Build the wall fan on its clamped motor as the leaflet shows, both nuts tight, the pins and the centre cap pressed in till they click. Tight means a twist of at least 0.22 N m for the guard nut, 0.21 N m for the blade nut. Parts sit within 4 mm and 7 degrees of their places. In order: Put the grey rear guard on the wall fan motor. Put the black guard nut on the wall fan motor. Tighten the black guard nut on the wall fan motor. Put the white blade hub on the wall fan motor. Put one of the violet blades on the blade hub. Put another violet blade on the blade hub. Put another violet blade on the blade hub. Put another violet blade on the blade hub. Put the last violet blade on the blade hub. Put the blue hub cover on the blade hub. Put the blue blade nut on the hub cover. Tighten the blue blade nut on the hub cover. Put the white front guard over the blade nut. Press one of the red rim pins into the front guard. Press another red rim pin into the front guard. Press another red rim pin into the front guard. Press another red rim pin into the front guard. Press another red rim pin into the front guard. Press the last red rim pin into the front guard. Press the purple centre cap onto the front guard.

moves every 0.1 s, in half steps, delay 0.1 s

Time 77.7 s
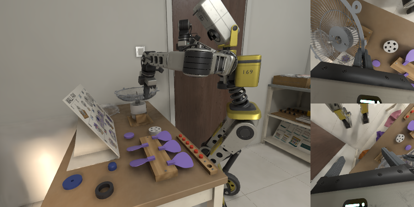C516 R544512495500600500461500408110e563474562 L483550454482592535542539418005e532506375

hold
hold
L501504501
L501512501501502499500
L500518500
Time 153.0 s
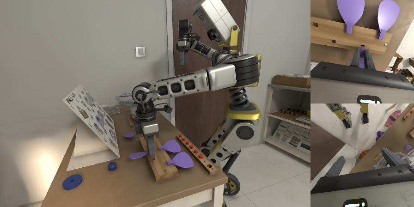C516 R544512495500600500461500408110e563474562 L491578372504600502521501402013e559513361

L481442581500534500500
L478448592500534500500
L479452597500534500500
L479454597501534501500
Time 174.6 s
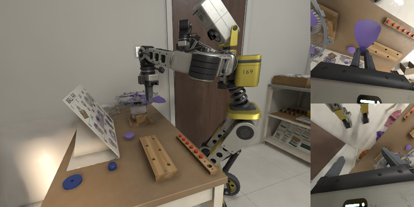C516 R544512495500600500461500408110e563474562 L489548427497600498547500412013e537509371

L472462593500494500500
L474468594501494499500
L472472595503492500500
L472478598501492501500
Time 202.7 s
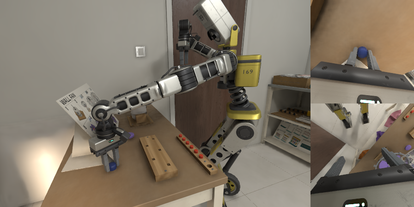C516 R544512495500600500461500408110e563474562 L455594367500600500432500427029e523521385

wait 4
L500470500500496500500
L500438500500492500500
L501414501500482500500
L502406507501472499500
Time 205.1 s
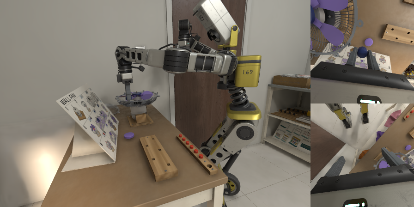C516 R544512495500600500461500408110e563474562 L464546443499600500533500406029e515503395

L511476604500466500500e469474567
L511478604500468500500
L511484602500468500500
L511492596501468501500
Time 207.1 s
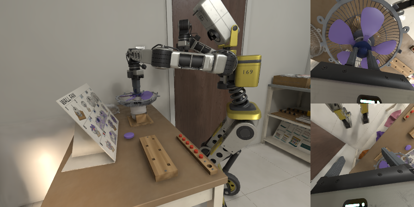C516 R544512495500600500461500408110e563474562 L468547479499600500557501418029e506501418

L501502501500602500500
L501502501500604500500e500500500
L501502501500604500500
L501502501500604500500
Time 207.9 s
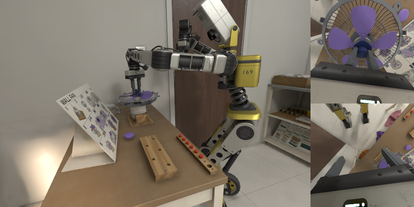C516 R544512495500600500461500408110e563474562 L468547479500600501419500441029e506502418

L500502500500602500500
L500502500500602500500e501498499
L500502500501602501500
L500502500501602501500
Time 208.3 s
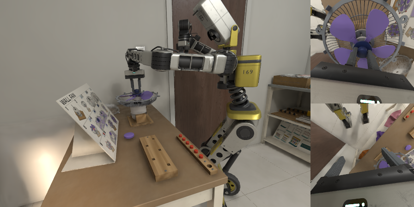C516 R544512495500600500461500408110e563474562 L468547479501600501401501515029e506503418

L500502500500602500500
L500502500500602500500
L500502500501602501500e499498501
L500502500501602501500
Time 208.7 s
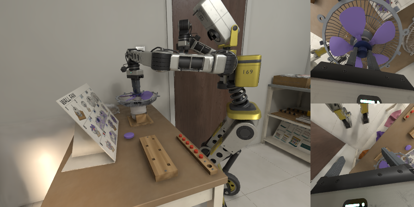C516 R544512495500600500461500408110e563474562 L468547479501600500441500580029e506504419

L500502500501602501500
L500502500500600500500
L500502500500600500500e500502500
L500502500500602500500
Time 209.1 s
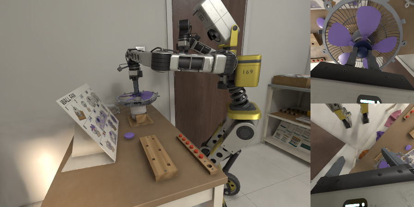C516 R544512495500600500461500408110e563474562 L468547479501600499514500599029e506504419

L500502500500596500500
L501502501500558500500
L500502500500520500500
hold
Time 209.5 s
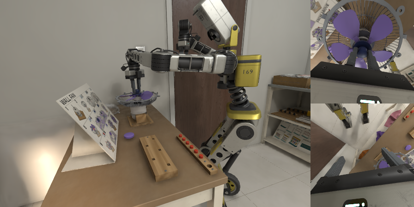C516 R544512495500600500461500408110e563474562 L468547479500600499570500571029e506505419

hold
L501502501500498500513
hold
hold
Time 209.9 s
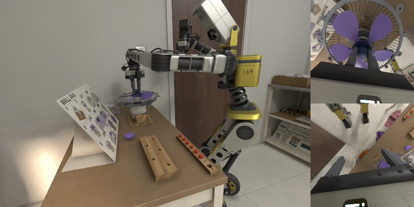C516 R544512495500600500461500408110e563474562 L468548479500600499571500570042e506505419

L499500499
L499498499500492500500
L499498499500456500500e501492499
L500500500500416500500
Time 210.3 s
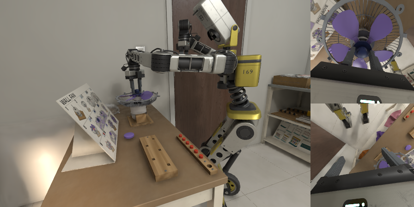C516 R544512495500600500461500408110e563474562 L468548479500600499569500572042e506505419

L500500500501398501500
L500500500500394500500e503498494
L500500500500394500500
L499498501500394500500
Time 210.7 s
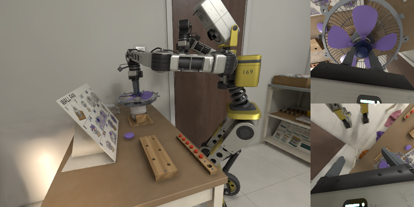C516 R544512495500600500461500408110e563474562 L468548479501600500505500600042e506504419

L500500500500394500500e500498500
L500500500500394500500
L500500500500394500500e503496494
L500500500500394500500
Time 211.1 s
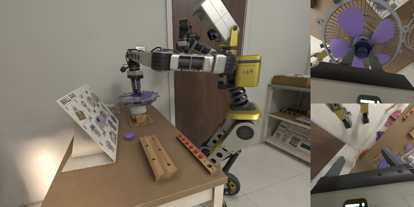C516 R544512495500600500461500408110e563474562 L468548479500600500431500572042e506504418

L500500500500394500500
L500500500500394500500e501494499
L500500500500394500500
L500500500500394500500
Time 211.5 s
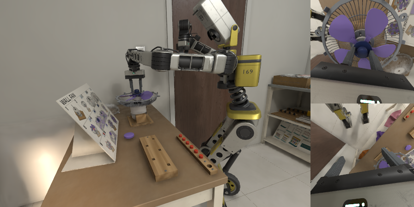C516 R544512495500600500461500408110e563474562 L468548479500600501401500489042e506502418

L500500500501394499500
L500500500501394499500e501494499
L500500500500394500500
L500500500500394500500
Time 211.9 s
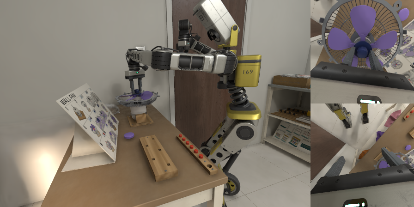C516 R544512495500600500461500408110e563474562 L468548479500600501440500420042e506502418

L500500500500394500500e501496499
L500500500500394500500
L501500501500396500500
L500500500500396500500e500494503
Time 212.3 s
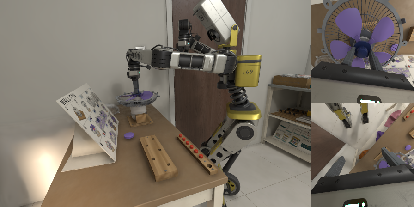C516 R544512495500600500461500408110e563474562 L468548479499600500507500400042e506501418

L500500500500394500500
L500498500500394500500
L500500500500394500500e500494503
L500500500500394500500
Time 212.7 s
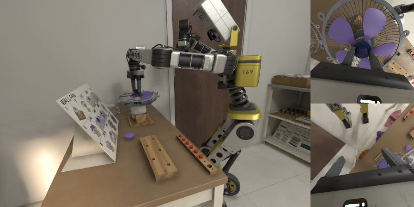C516 R544512495500600500461500408110e563474562 L468548479499600499583500444042e506500419

L500498500501394501500
L500500500500402500500
L500500500500440500500e503494497
L500500500500478500500
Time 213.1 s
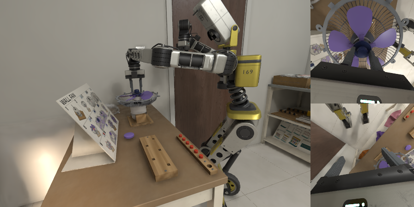C516 R544512495500600500461500408110e563474562 L468547479500600499599500515042e506499419

hold
L500500500500502500460
L500500500500502500460
L500500500500500500471
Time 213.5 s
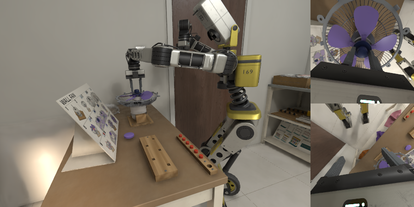C516 R544512495500600500461500408110e563474562 L468547479500600499598500519029e506499419

hold
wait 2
L500500500500546500500
L500500500500590500500
L500500500500604500500
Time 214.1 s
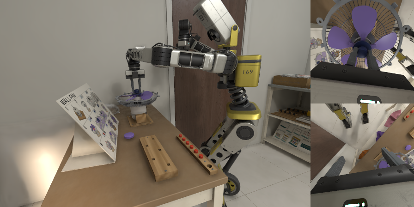C516 R544512495500600500461500408110e563474562 L468547479500600499600500505028e506500419

L500500500500606500500e501502496
L500500500500606500500
L499500501500606500500
L500500500500606500500e501500496
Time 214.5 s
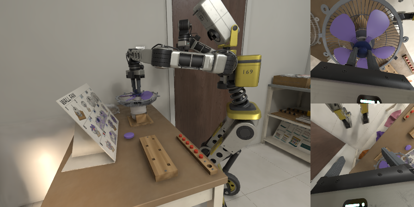C516 R544512495500600500461500408110e563474562 L468547479499600500565500424028e506501418

L499500501500606500500
L499500501500606500500
L499500501500606500500
L500500503500606500500e501500499
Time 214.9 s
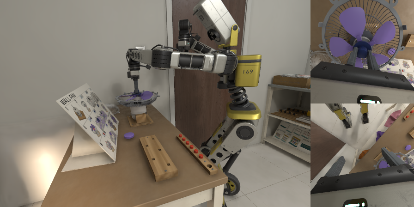C516 R544512495500600500461500408110e563474562 L468548479499600500500500400028e506502418

L500500503500606500500
L500500503500606500500
L500500503500606500500
L500500503500606500500e501500499
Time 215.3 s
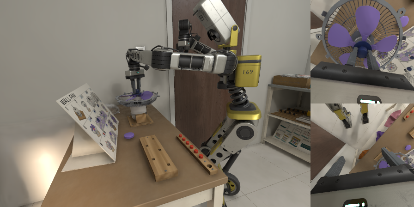C516 R544512495500600500461500408110e563474562 L468548479500600501421500439028e506503418

L500500503500606500500
L500500503500606500500
L500500503500606500500
L501500501500606500500e501498499
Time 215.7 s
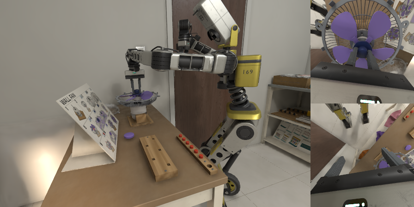C516 R544512495500600500461500408110e563474562 L468548479500600501401500515028e506504418

L501500501500606500500
L501500501500606500500
L500500500500606500500
L500500500500606500500e501496499
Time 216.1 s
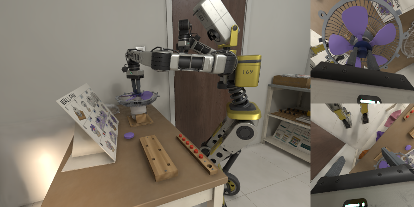C516 R544512495500600500461500408110e563474562 L468548479501600500435500576028e506504419

L500500500500606500500
L500500500500606500500
L500500500500606500500
L500500500500606500500
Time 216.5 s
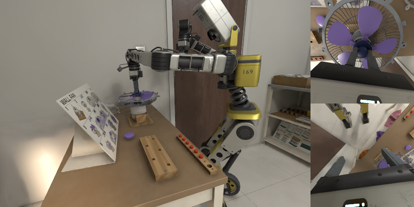C516 R544512495500600500461500408110e563474562 L468548479501600500521500598028e506504419

L500500500500600500500e500500500
L500500500500562500500
hold
hold
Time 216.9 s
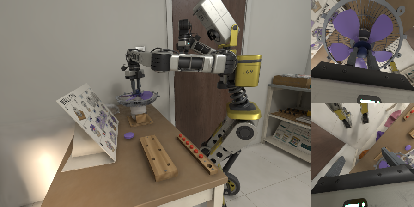C516 R544512495500600500461500408110e563474562 L468548479500600499570500571028e506504419

L500500500500500500500
L500500500500500500514
hold
hold
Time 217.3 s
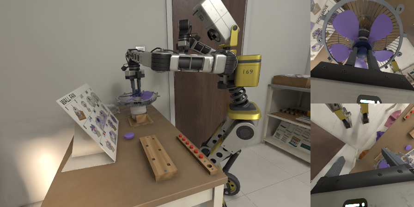C516 R544512495500600500461500408110e563474562 L468548479500600499571500571042e506504419

hold
L500500500500492500500
L500500500500456500500
L500500500500416500500
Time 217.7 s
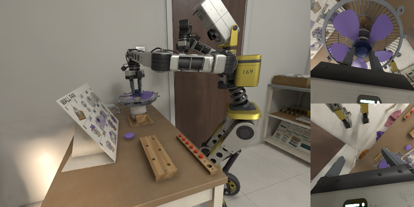C516 R544512495500600500461500408110e563474562 L468548479500600499566500576042e506504419

L500500500500398500500e501494499
L500500500500394500500
L500498500500394500500
L500500500500394500500
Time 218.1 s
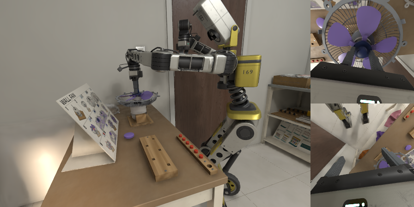C516 R544512495500600500461500408110e563474562 L468548479500600500494500600042e506504419

L500502500500394500500e500494500
L500500500500394500500
L500498500500394500500
L500500500500396500500
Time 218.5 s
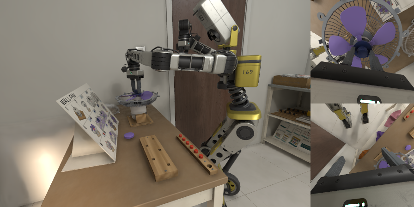C516 R544512495500600500461500408110e563474562 L468548479500600500417500556042e506503418

L500502500500396500500e500494500
L500500500500394500500
L500498500500394500500
L500500500501394499500
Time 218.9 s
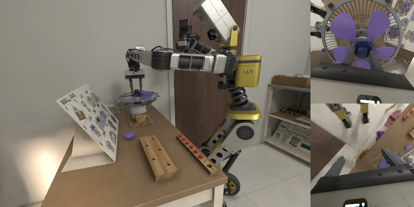C516 R544512495500600500461500408110e563474562 L468548479500600501402500479042e506503418

L500502500500394500500e501494499
L500500500500394500500
L500498500500396500500
L500500500500394500500e501494499
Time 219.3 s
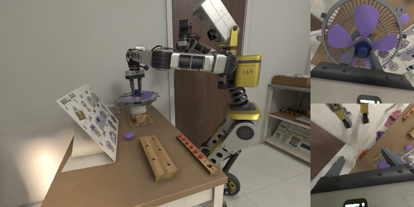C516 R544512495500600500461500408110e563474562 L468548479499600501439500420042e506502418

L500500500500394500500
L500500500500394500500
L500502500500394500500
L500500500500396500500e503496497
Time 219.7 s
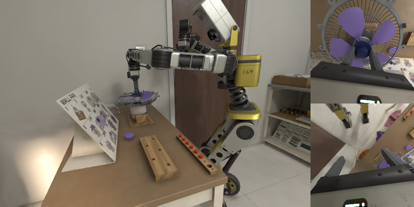C516 R544512495500600500461500408110e563474562 L468548479499600500526500403042e506502418

L500500500500396500500
L500498500500394500500
L500500500500394500500e503494497
L500500500501394501500
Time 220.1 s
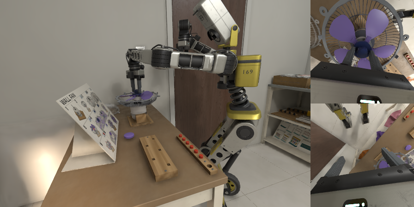C516 R544512495500600500461500408110e563474562 L468548479500600499582500443042e506501419

L500500500500394500500
L500500500500402500500e500494503
L500500500500440500500
L500500500500480500500
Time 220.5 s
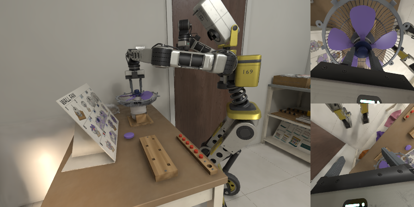C516 R544512495500600500461500408110e563474562 L468548479500600499599500516042e506499419

L500500500
L500500500500500500460
L500500500500500500460
L500500500500500500471
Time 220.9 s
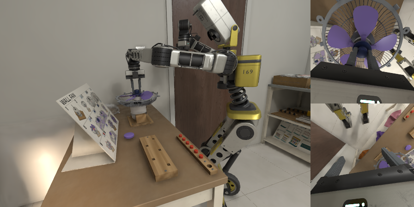C516 R544512495500600500461500408110e563474562 L468548479500600499598500518028e506499419

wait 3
L500500500500546500500
L500500500500590500500
L500500500500604500500e501504496
L500500500500606500500
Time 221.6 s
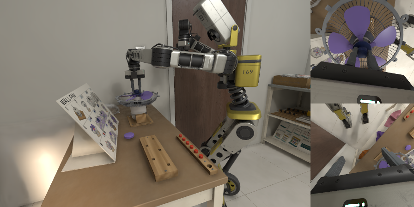C516 R544512495500600500461500408110e563474562 L468548479500600499597500474028e506500419

L500500500500606500500
L500500500500606500500e501500496
L500500500500606500500
L500500500500606500500
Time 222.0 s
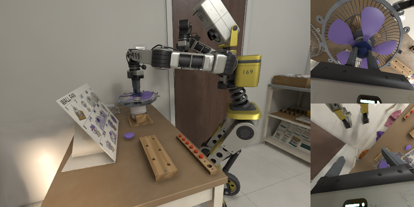C516 R544512495500600500461500408110e563474562 L468548479499600500556500417028e506501418

L500500500500606500500
L500500500500606500500e499502501
L500500500500604500500
L500500500500604500500
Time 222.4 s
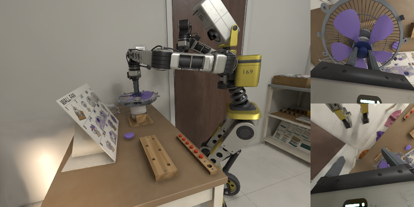C516 R544512495500600500461500408110e563474562 L468548479499600500479500402028e506502418

L500500503500606500500e499498504
L500500503500606500500
L500500503500606500500
L500500503500606500500
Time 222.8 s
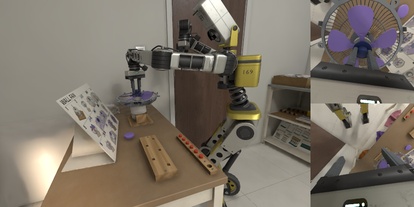C516 R544512495500600500461500408110e563474562 L468548479500600501410500456028e506503418

L500500503500606500500e499498504
L501500501500606500500
L501500501500606500500
L501500501500606500500
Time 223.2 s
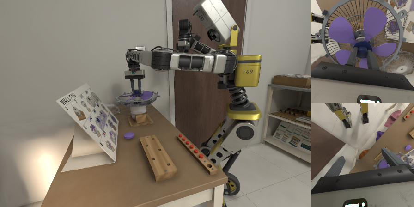C516 R544512495500600500461500408110e563474562 L468548479500600501403500526028e506503418

L501500501500606500500e499498504
L500500500500606500500
L500500500500606500500
L500500500500606500500
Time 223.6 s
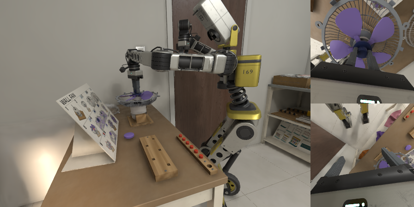C516 R544512495500600500461500408110e563474562 L468548479501600500452500588028e506503418

L500500500500606500500e501500499
L500500500500606500500
L500500500500606500500
L500500500500598500500
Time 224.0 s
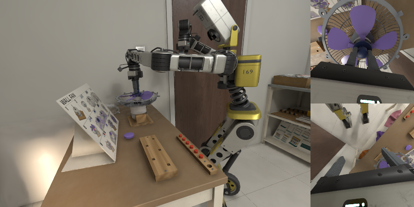C516 R544512495500600500461500408110e563474562 L468548479501600500540500592028e506505419

L500500500500560500500e501496499
L500500500500520500500
L500500500500504500500
hold
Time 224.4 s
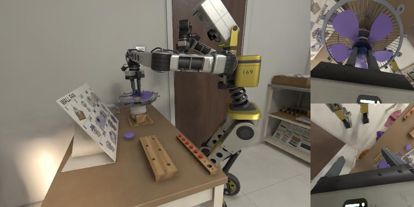C516 R544512495500600500461500408110e563474562 L468548479501600499571500571028e506504419

hold
L500500500500500500514
hold
hold
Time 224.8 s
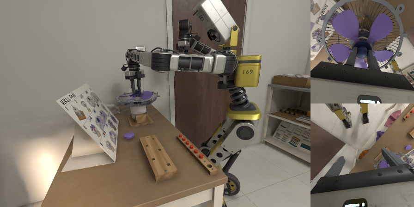C516 R544512495500600500461500408110e563474562 L468548479501600499571500570042e506504419

hold
L500500500500492500500
L500500500500454500500
L500500500500414500500
